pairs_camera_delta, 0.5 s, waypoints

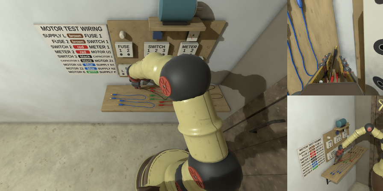R -39 -79 910, 6 20 98, 13 -97 19, 24. Base. Camera 742, 0 -59 -81

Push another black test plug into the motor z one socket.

position x=-1 y=+6 z=+29 rotation rx=-0.2 ry=+2.3 rz=+3.9 | base forward=+0 left=+0 turn_left=+0.0
